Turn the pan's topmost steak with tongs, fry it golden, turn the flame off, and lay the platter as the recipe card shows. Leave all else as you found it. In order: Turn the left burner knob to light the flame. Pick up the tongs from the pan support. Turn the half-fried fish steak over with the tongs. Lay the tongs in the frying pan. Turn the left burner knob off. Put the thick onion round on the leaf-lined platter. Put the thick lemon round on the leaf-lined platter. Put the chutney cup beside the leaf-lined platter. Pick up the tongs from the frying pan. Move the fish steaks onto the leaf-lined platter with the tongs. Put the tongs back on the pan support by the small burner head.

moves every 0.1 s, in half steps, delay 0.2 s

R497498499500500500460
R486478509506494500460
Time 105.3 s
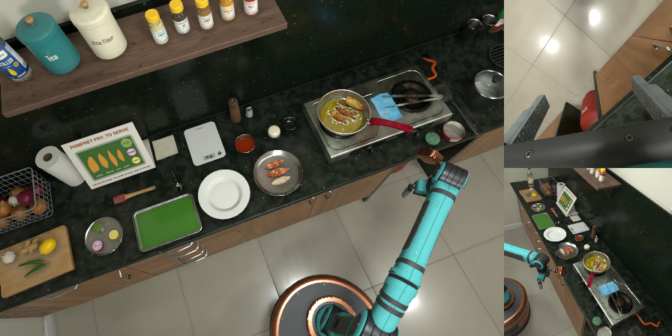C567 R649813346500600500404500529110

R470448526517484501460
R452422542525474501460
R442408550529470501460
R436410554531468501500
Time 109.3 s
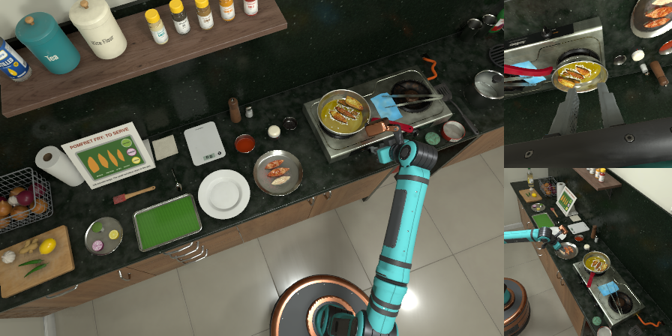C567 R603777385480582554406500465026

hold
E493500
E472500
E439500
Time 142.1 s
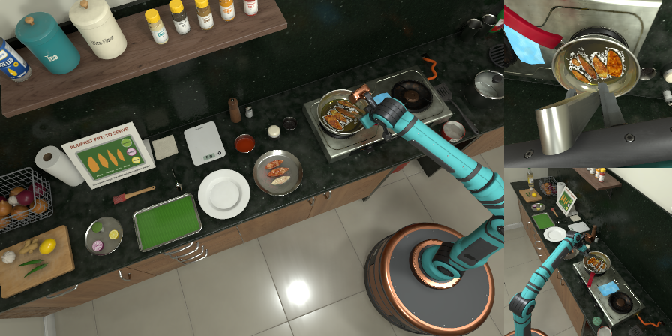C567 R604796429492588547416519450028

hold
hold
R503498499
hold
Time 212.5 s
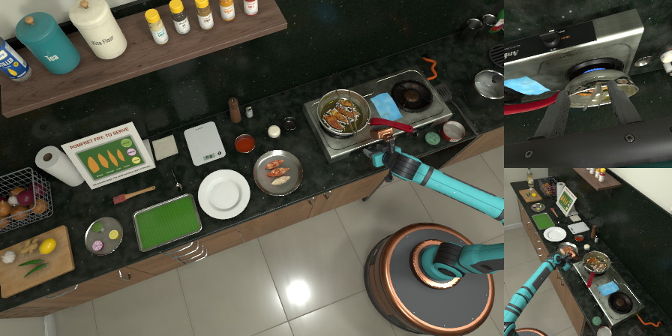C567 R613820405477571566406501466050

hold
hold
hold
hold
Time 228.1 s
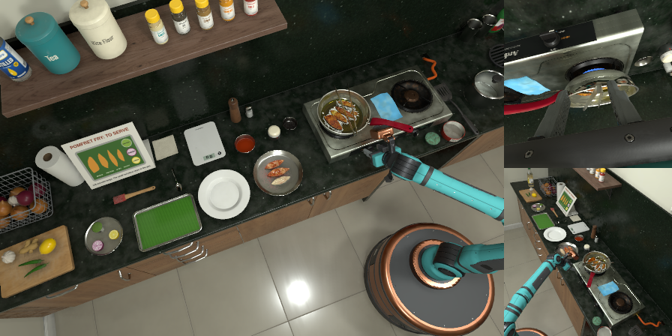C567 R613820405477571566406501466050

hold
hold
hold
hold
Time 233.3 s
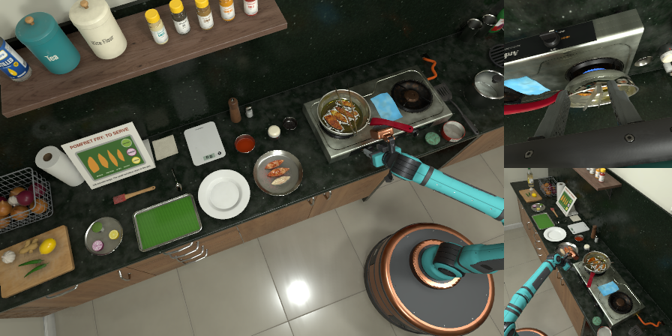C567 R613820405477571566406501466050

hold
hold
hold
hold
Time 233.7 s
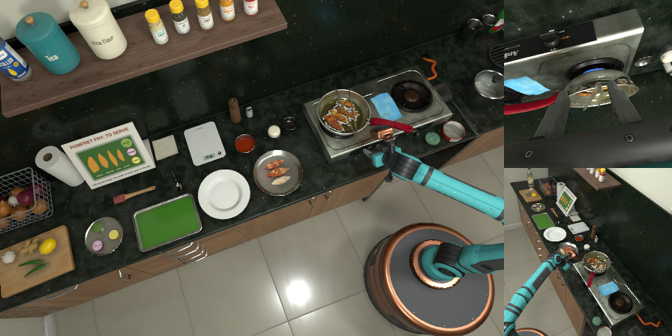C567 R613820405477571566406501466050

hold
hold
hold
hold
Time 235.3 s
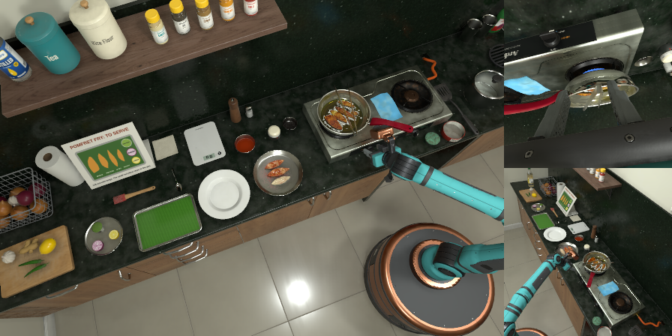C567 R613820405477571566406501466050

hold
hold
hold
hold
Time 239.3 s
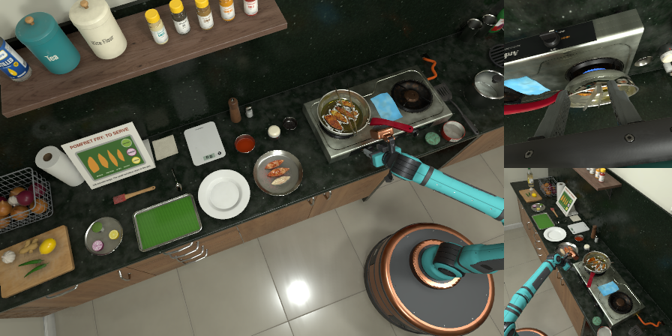C567 R613820405477571566406501466050

hold
hold
hold
hold
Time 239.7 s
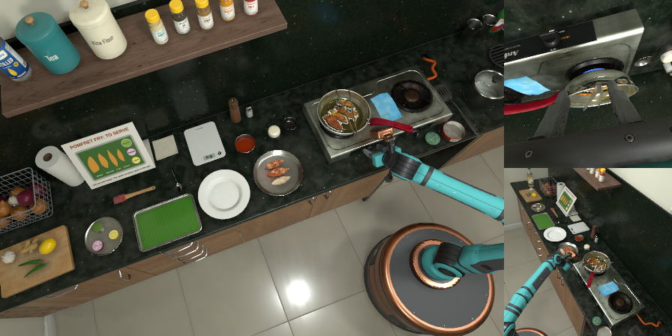C567 R613820405477571566406501466050

hold
hold
hold
hold
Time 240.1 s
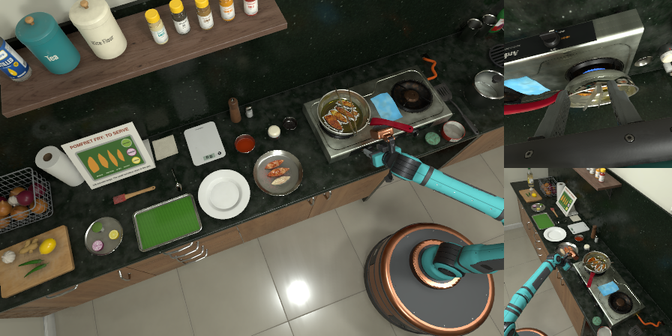C567 R613820405477571566406501466050

hold
hold
hold
hold
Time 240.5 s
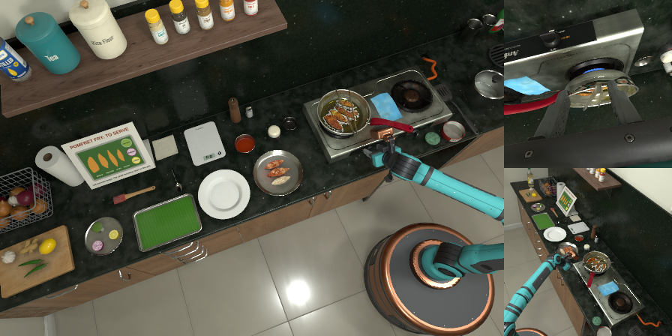C567 R613820405477571566406501466050

hold
hold
hold
hold
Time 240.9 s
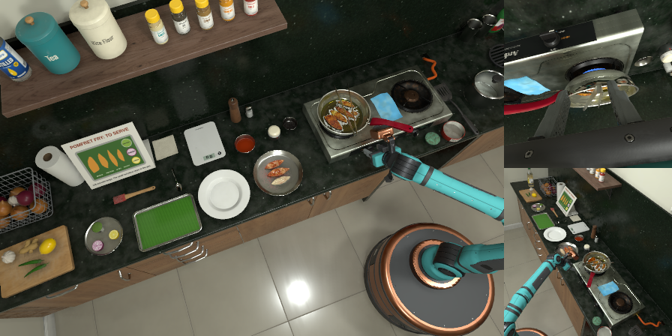C567 R613820405477571566406501466050

hold
hold
hold
hold
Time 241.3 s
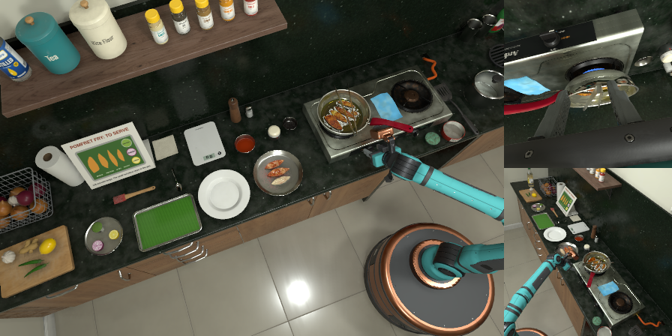C567 R613820405477571566406501466050

hold
hold
hold
hold
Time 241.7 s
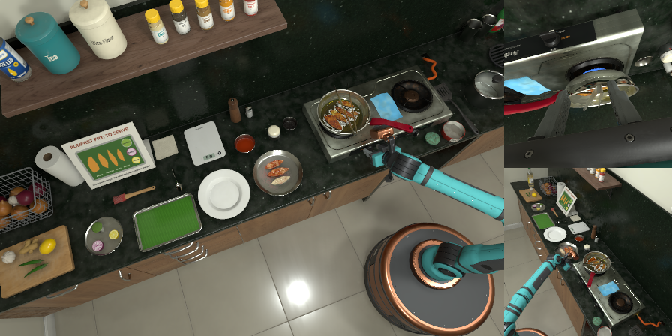C567 R613820405477571566406501466050

hold
hold
hold
hold
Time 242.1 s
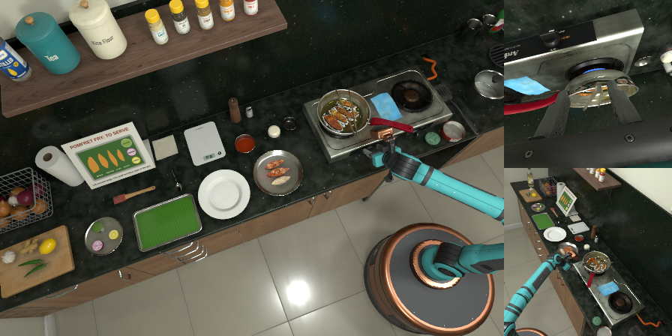C567 R613820405477571566406501466050

hold
hold
hold
hold
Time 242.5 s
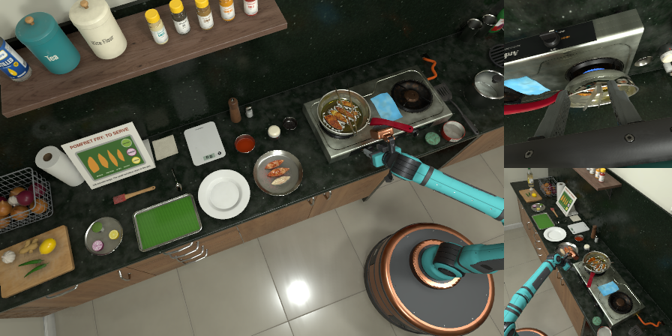C567 R613820405477571566406501466050

hold
hold
hold
hold
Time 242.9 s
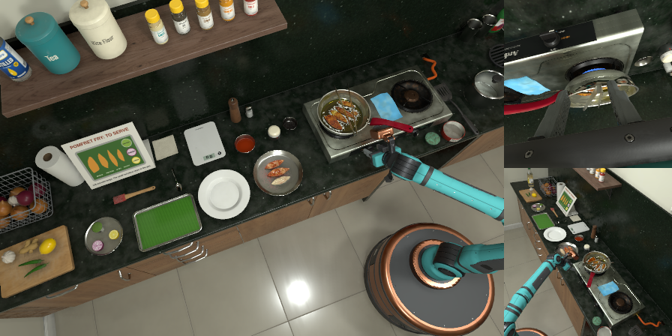C567 R613820405477571566406501466050

hold
hold
hold
hold
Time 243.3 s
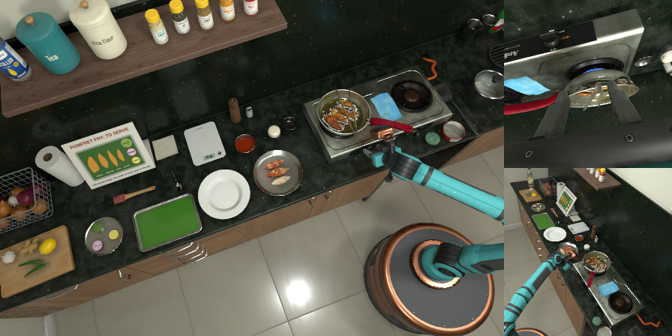C567 R613820405477571566406501466050

hold
hold
hold
hold
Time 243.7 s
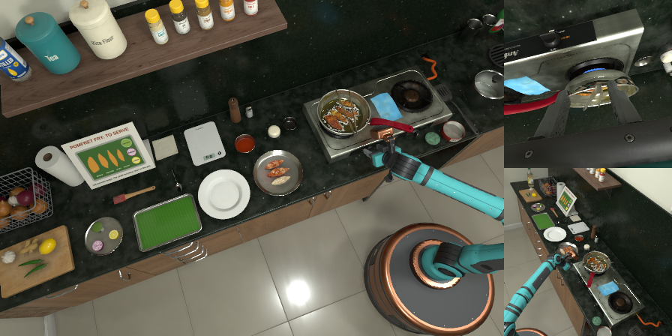C567 R613820405477571566406501466050

hold
hold
hold
hold
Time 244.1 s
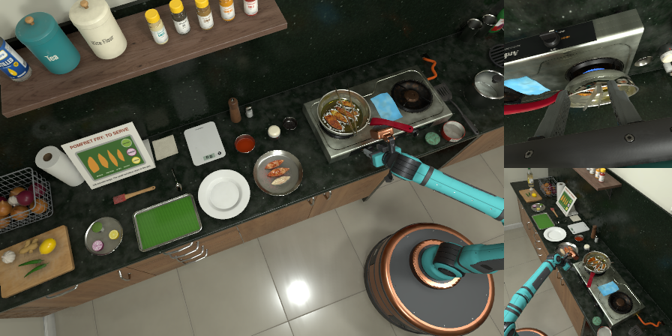C567 R613820405477571566406501466050

hold
hold
hold
hold
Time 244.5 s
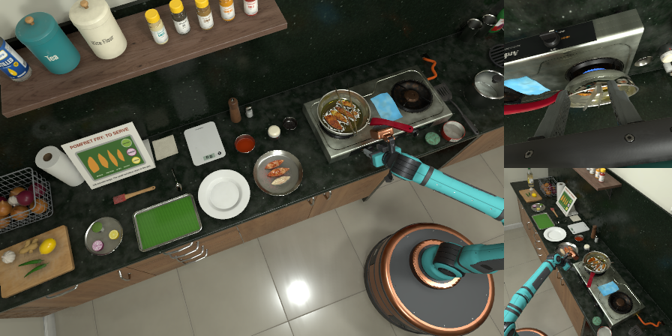C567 R613820405477571566406501466050

hold
hold
hold
hold
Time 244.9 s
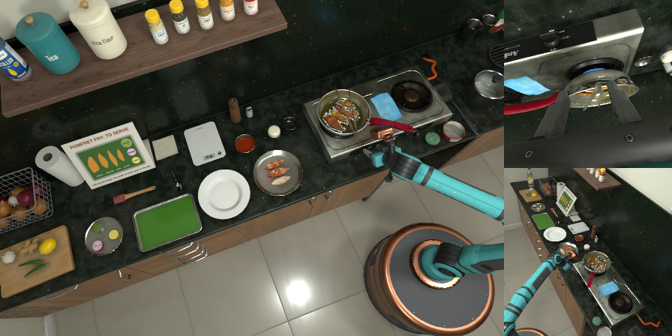C567 R613820405477571566406501466050

hold
hold
hold
hold
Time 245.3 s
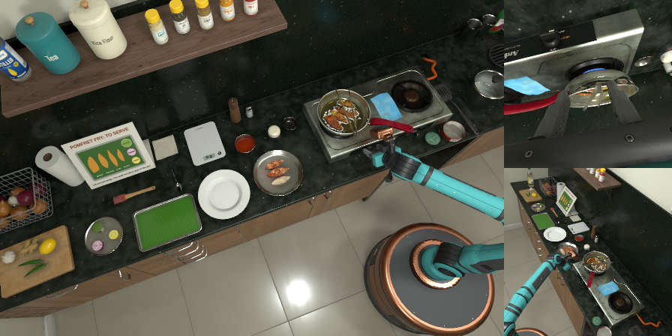C567 R613820405477571566406501466050

hold
hold
hold
hold
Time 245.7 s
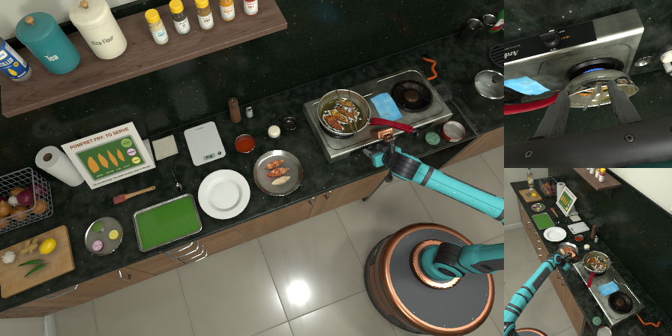C567 R613820405477571566406501466050

hold
hold
hold
hold
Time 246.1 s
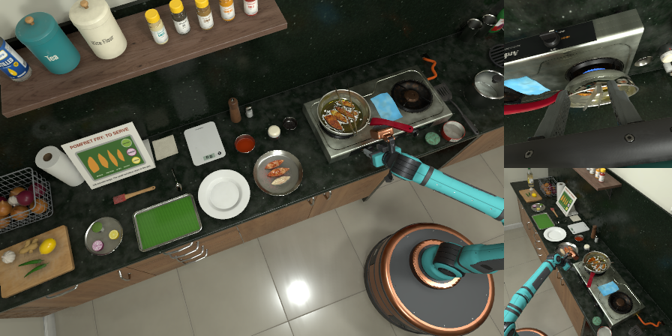C567 R613820405477571566406501466050

hold
hold
hold
hold
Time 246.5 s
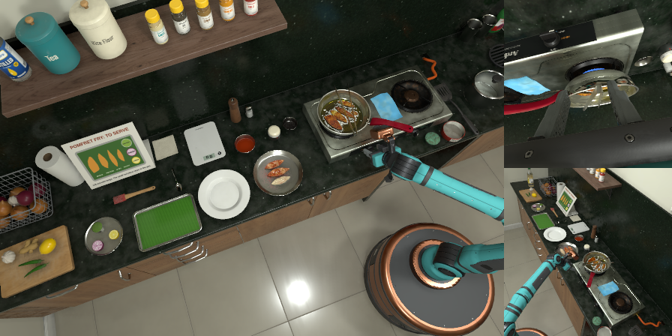C567 R613820405477571566406501466050

hold
hold
hold
hold
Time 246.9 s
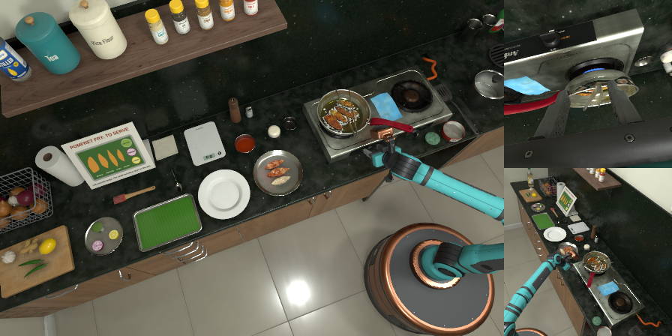C567 R613820405477571566406501466050

hold
hold
hold
hold
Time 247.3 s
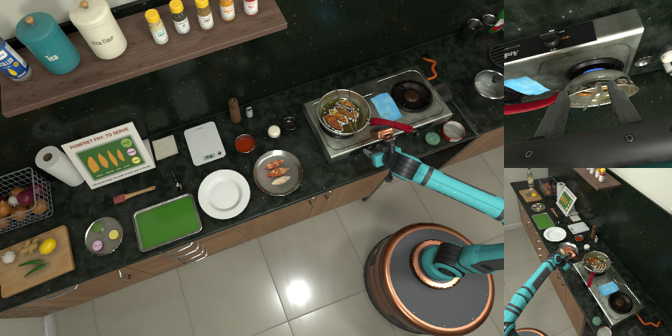C567 R613820405477571566406501466050

hold
hold
hold
hold
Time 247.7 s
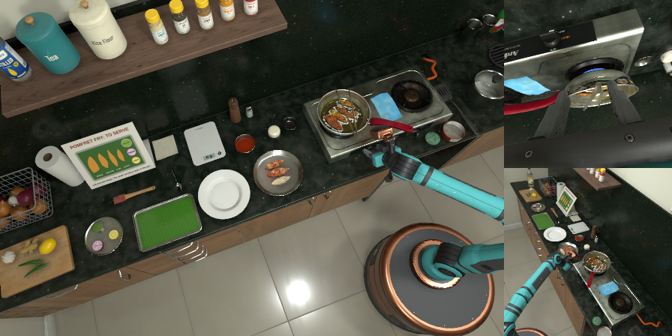C567 R613820405477571566406501466050

hold
hold
hold
hold
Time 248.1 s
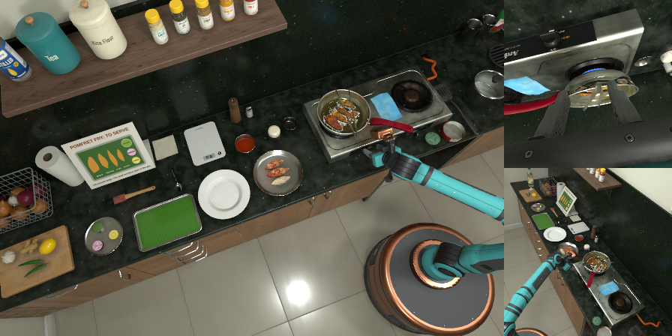C567 R613820405477571566406501466050

hold
hold
hold
hold
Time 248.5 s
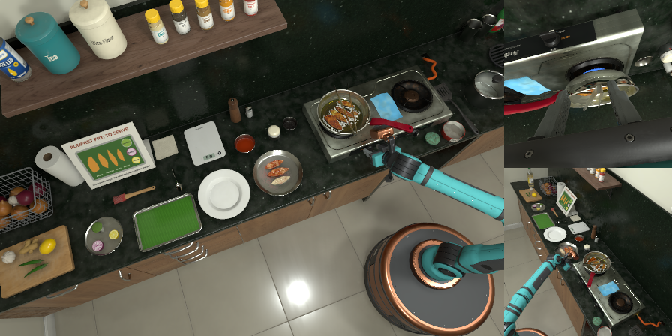C567 R613820405477571566406501466050

hold
hold
hold
hold
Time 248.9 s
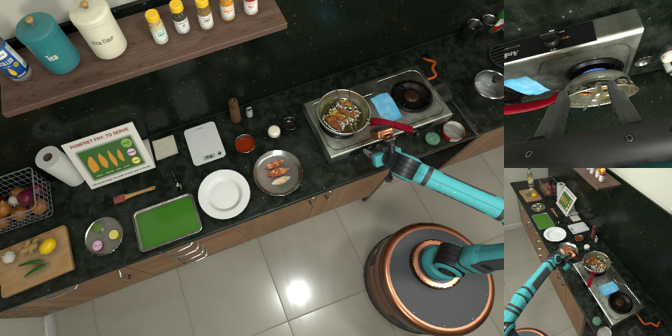C567 R613820405477571566406501466050

hold
hold
hold
hold
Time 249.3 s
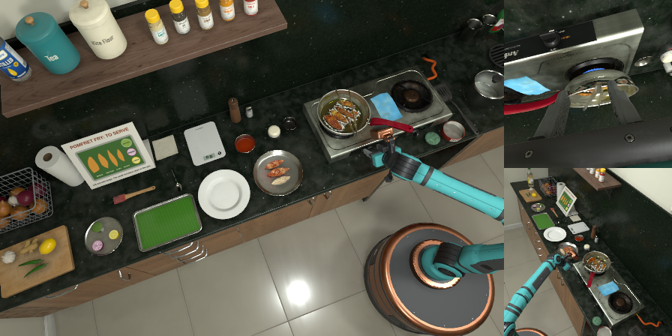C567 R613820405477571566406501466050

hold
hold
hold
hold
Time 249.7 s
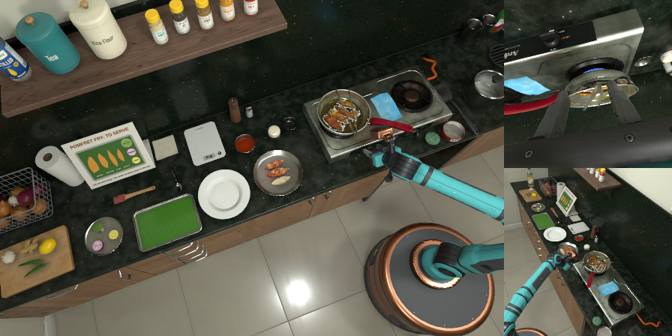C567 R613820405477571566406501466050

hold
hold
hold
hold
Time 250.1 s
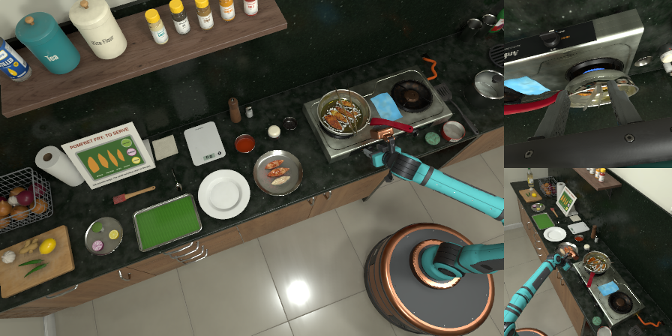C567 R613820405477571566406501466050

hold
hold
hold
hold
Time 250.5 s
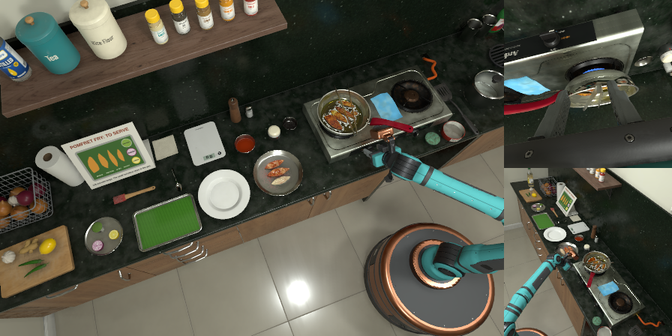C567 R613820405477571566406501466050

hold
hold
hold
hold
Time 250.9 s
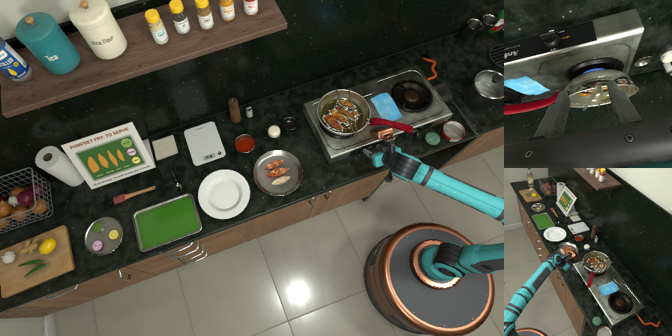C567 R613820405477571566406501466050

hold
hold
hold
hold
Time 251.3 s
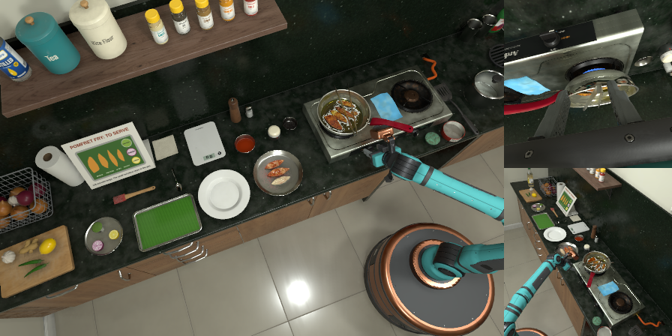C567 R613820405477571566406501466050

hold
hold
hold
hold
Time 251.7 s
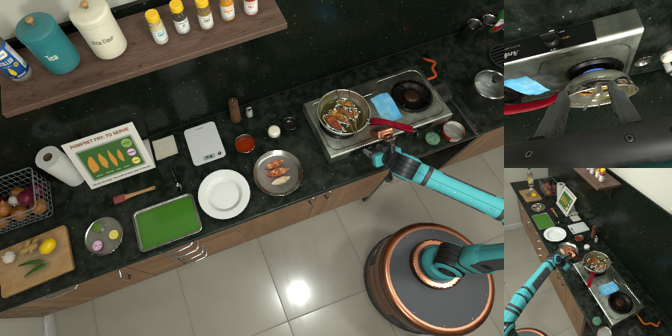C567 R613820405477571566406501466050

hold
hold
hold
hold
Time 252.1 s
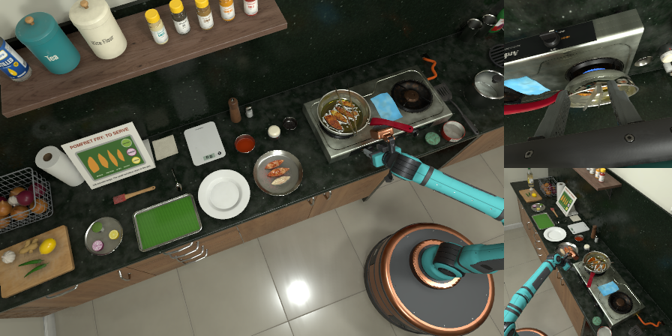C567 R613820405477571566406501466050

hold
hold
hold
hold
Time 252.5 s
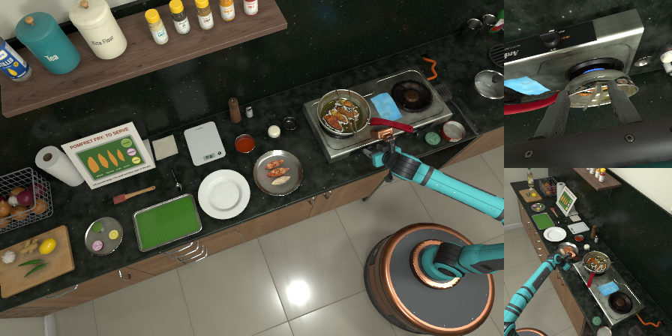C567 R613820405477571566406501466050

hold
hold
hold
hold
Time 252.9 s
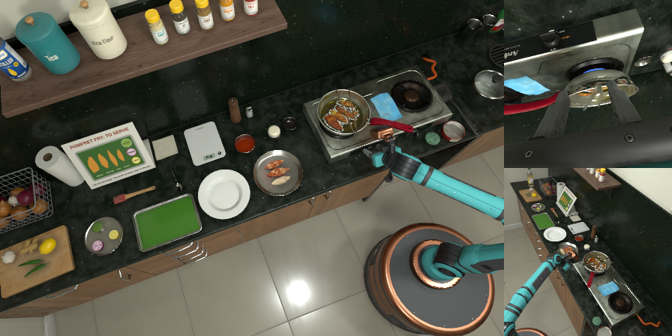C567 R613820405477571566406501466050

hold
hold
hold
hold
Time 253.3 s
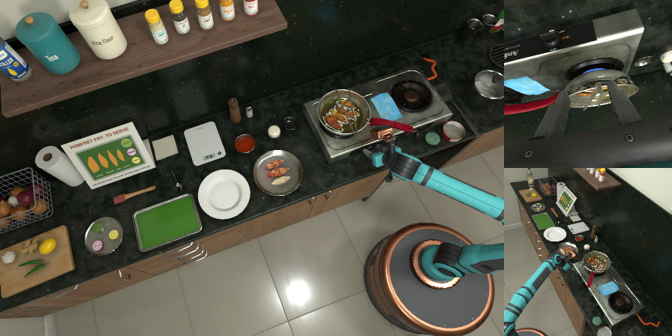C567 R613820405477571566406501466050

hold
hold
hold
hold
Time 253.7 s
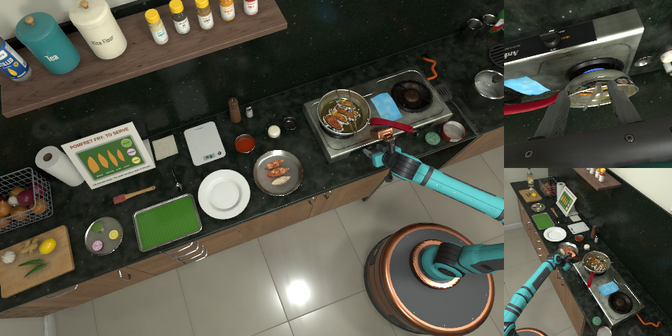C567 R613820405477571566406501466050

hold
hold
hold
hold
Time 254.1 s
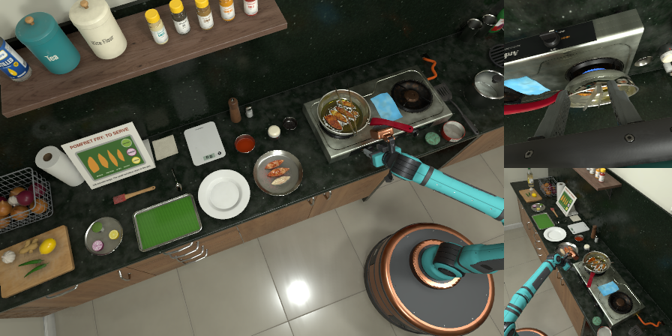C567 R613820405477571566406501466050

hold
hold
hold
hold
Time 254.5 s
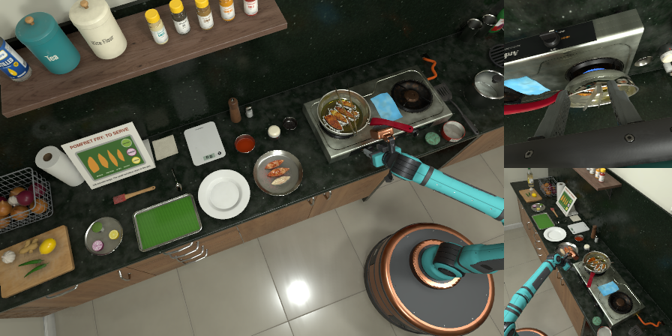C567 R613820405477571566406501466050

hold
hold
hold
hold
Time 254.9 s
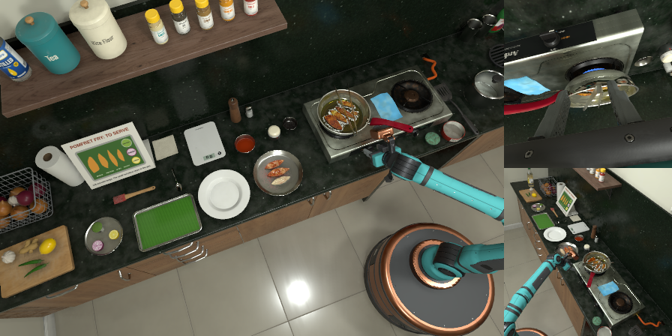C567 R613820405477571566406501466050

hold
hold
hold
hold
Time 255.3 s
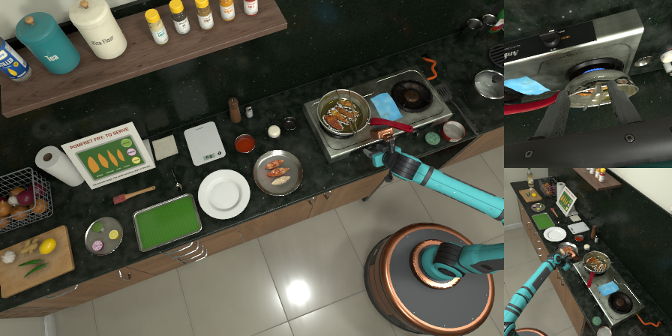C567 R613820405477571566406501466050

hold
hold
hold
hold
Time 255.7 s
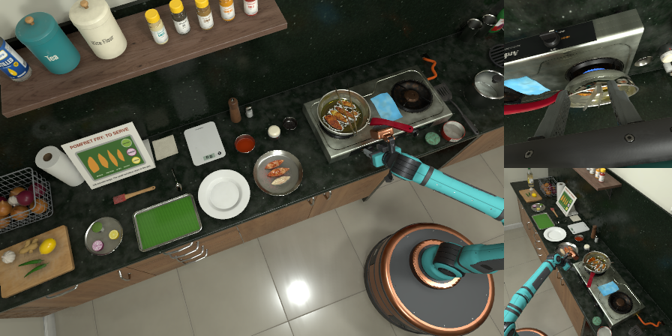C567 R613820405477571566406501466050

hold
hold
hold
hold
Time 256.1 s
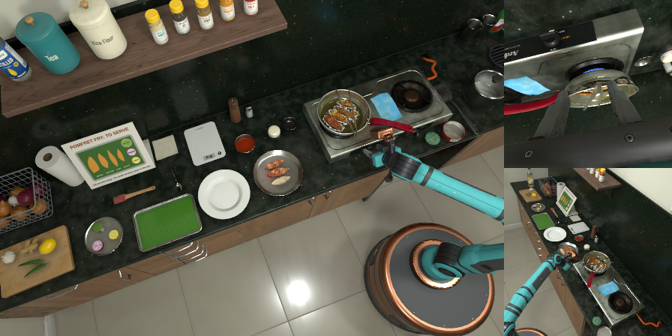C567 R613820405477571566406501466050

hold
hold
hold
hold
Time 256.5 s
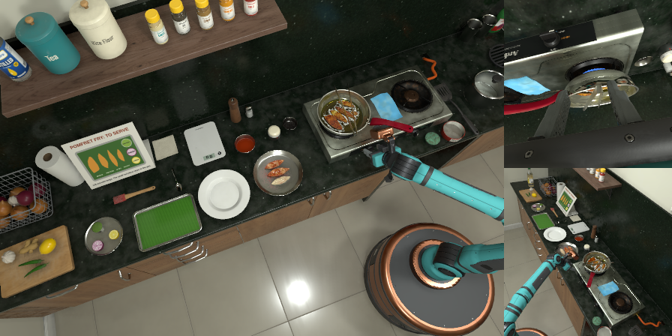C567 R613820405477571566406501466050

hold
hold
hold
hold
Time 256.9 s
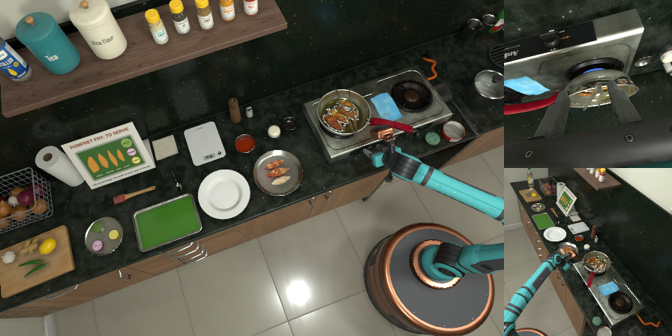C567 R613820405477571566406501466050

hold
hold
hold
hold
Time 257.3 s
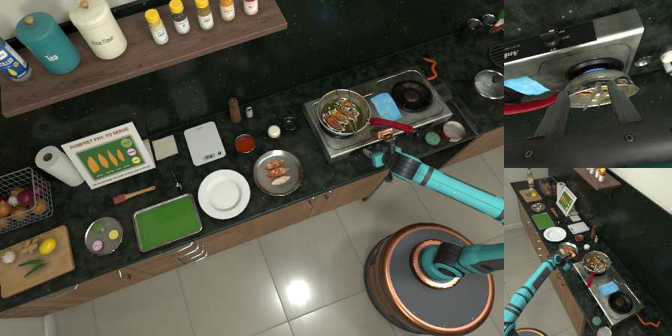C567 R613820405477571566406501466050

hold
hold
hold
hold
